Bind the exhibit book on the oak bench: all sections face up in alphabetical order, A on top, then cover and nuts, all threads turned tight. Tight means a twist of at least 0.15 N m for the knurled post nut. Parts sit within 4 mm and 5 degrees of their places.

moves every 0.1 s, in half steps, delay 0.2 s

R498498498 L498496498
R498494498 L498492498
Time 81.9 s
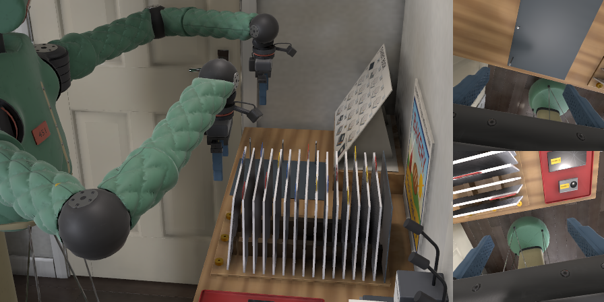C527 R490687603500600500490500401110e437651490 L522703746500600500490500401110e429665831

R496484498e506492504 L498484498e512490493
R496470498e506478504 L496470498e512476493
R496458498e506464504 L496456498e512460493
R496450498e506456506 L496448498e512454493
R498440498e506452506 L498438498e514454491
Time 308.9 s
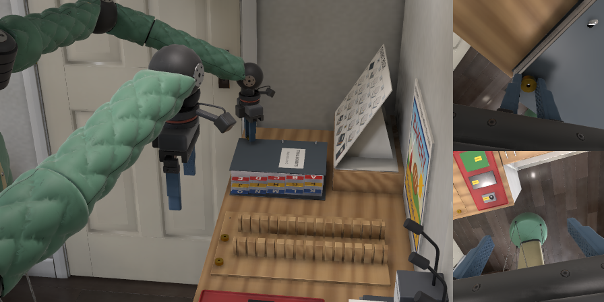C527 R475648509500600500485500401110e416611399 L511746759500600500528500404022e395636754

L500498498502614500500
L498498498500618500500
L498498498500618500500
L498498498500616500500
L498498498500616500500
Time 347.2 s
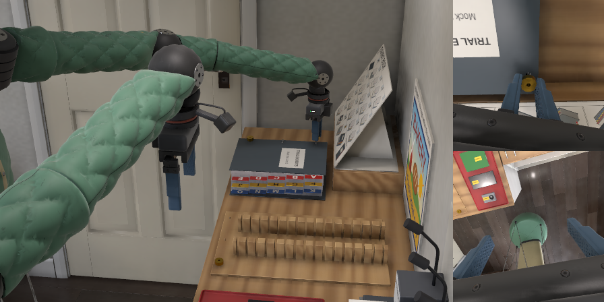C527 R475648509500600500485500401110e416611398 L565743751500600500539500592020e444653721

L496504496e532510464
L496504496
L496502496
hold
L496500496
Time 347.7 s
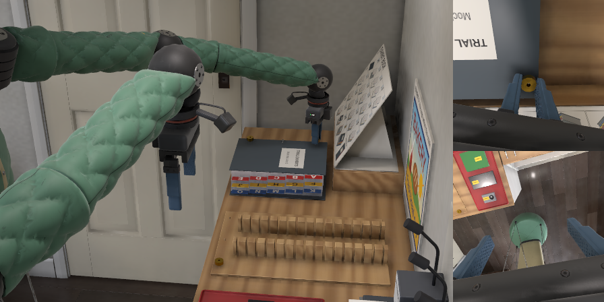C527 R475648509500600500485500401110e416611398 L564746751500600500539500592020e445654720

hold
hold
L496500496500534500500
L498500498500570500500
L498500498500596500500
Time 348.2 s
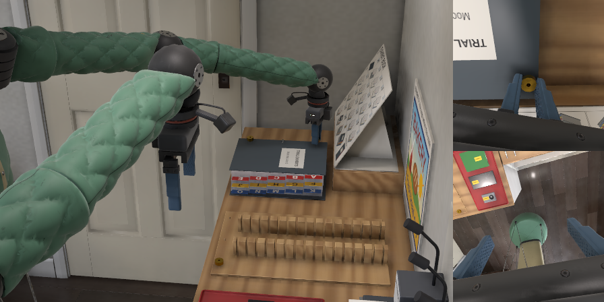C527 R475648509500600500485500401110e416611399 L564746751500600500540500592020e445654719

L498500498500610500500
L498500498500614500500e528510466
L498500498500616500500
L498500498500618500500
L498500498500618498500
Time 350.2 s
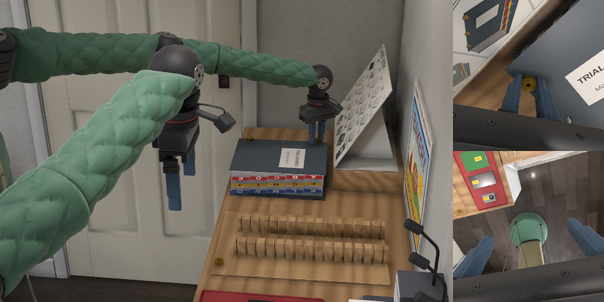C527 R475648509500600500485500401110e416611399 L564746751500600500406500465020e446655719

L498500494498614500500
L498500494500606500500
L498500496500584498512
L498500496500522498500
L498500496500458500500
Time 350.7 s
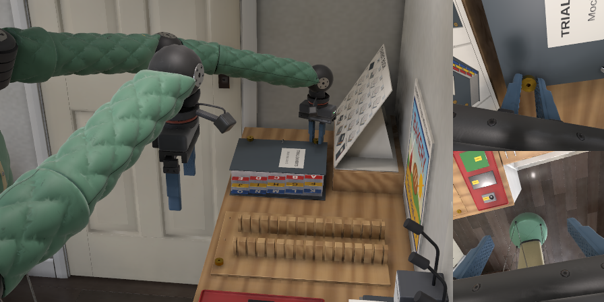C527 R475648509500600500485500401110e416611399 L564746751500600500418500557020e446655719

L498498496500412500500e528506466
L496492498500392500500
L494490498500386498500
L494492498500386500500
L494494498500384500500
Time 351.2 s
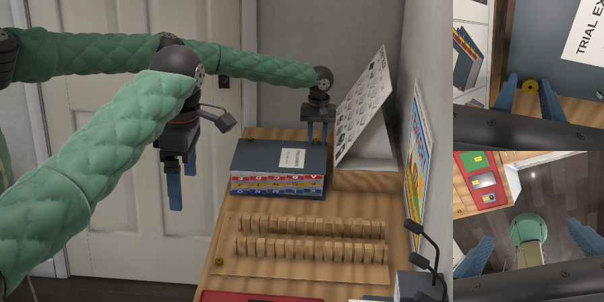C527 R475648509500600500485500401110e416611398 L565746751500600500400500508032e446655719

L498496496500384500500e532508464
L496496498500386500500
L498494496500386500500
L496494496500384500500
L496494496500386500500
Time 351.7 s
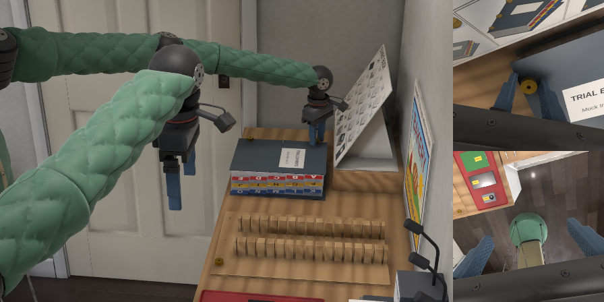C527 R475648509500600500485500401110e416611398 L565746751500600500441500419032e446655719

L496494498500384500500e530508466
L496496498500386500500
L496494498500384500500
L496494498500386500500
L496494498500386500500e528508468
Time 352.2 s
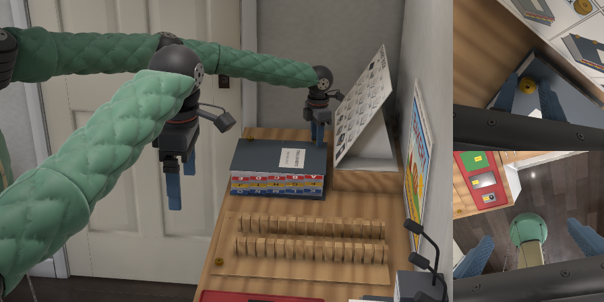C527 R475648509500600500485500401110e416611398 L565746751500600500538500407032e446655719

L496496496500386500500
L496494496500384500500
L494494496500384500500
L496494498500386500500
L496494498500384500500e528508466
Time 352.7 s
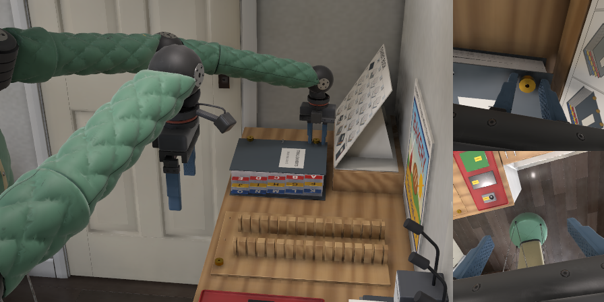C527 R475648509500600500485500401110e416611398 L565747751500600500599500484032e446655719

L496496496500384500500
L496494498502388500500
L496494496502398500500
L496494496500412500500
L496494498500448500500
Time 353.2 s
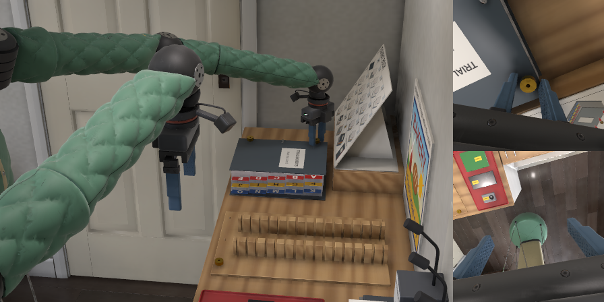C527 R475648509500600500485500401110e416611398 L565747751500600500566500575032e446655719

L496496498500480500500e528506466
hold
hold
hold
hold
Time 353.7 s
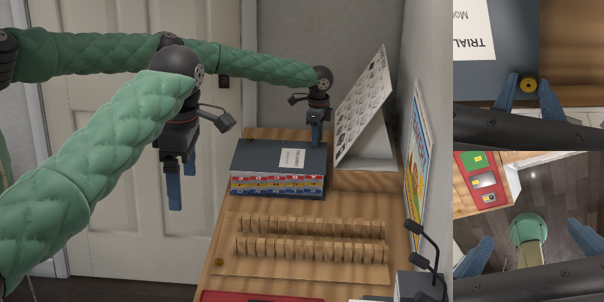C527 R475648509500600500485500401110e416611399 L565746751500600500539500592032e446654719

hold
L494494496
hold
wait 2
L496494498500532498468
L496494498500568498500
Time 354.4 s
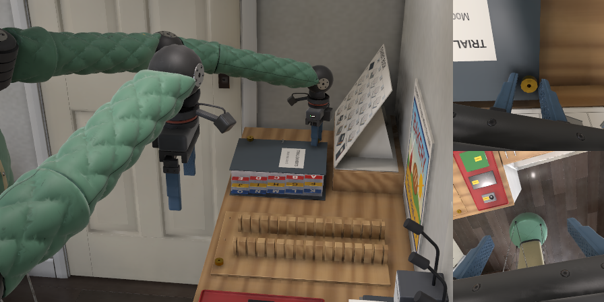C527 R475648509500600500485500401110e416611399 L564746751500600500540500592032e446654719

L494494498500596500500
L496494496502610500500
L496494496500614500500e528508466
L496496496500614500500
L496496496500614500500
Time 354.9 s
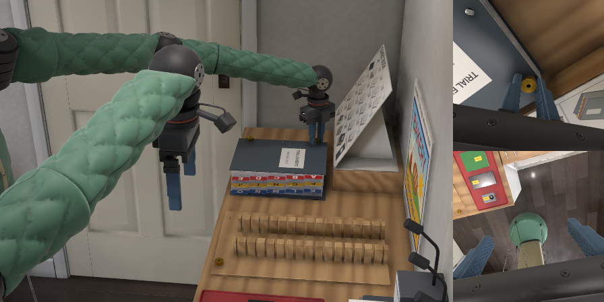C527 R475648509500600500485500401110e416611398 L564746751500600500590500544020e445655720

L496494496500616500500
L496494496500616500500e526510467
L496494496500614500500
L496494496500616500500
L496494496500616500500
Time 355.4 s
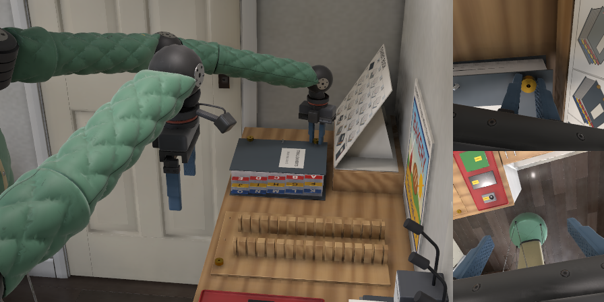C527 R475648509500600500485500401110e416611398 L564746751500600500585500447020e445655720

L496494496500614500500e526510469
L496494496500614500500
L496494496500614500500
L496494496500614500500
L496494496500614500500e528508466
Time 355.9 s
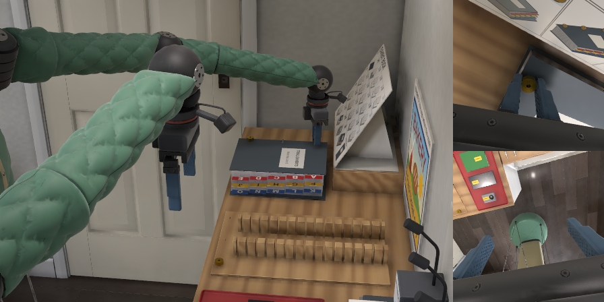C527 R475648509500600500485500401110e416611398 L564746751500600500499500400020e445655720

L496494496500616500500
L496494496500614500500
L496494496500616500500
L496494496500616500500e526510469
L496494496500616500500
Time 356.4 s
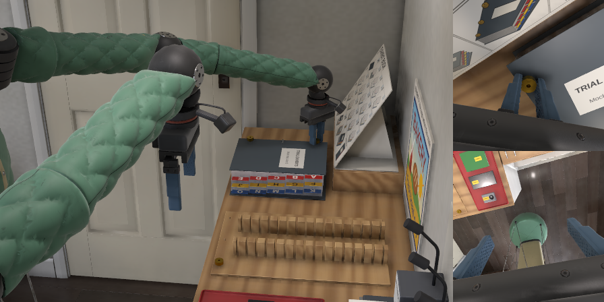C527 R475648509500600500485500401110e416611398 L564746751500600500415500448020e445655719

L496494496500614500500
L496494496500614500500
L496494496500604500500e528510466
L496494496500582500512
L496494496500520500500
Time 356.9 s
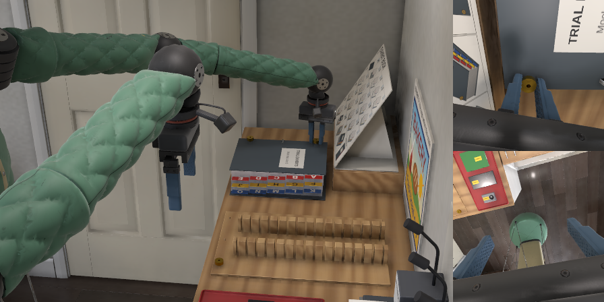C527 R475648509500600500485500401110e416611398 L564746751500600500410500545020e445655720

L496494496500454500500
L496494496500410500500
L496496498500392500500e528508466
L496496498500386500500
L496494498500384500500
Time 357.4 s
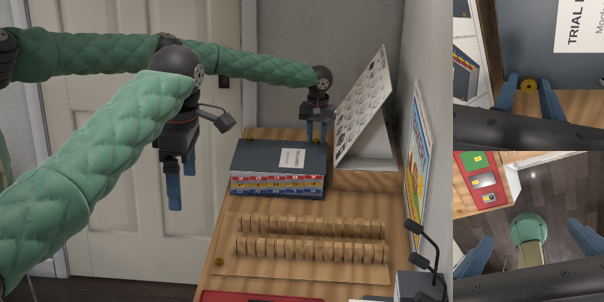C527 R475648509500600500485500401110e416611398 L564746750500600500404500528032e445655719

L496492498500384500500
L496494498500386500500e526510469
L496494498500384500500
L496494498500384500500
L496494496500384500500
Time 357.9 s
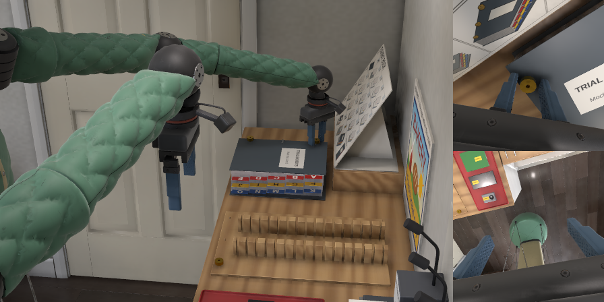C527 R475648509500600500485500401110e416611398 L564747751500600500425500433032e445655719

L496496496500386500500e526508467
L496494496500384500500
L496492498500386500500
L496494498500386500500
L496496498500384500500e526510469
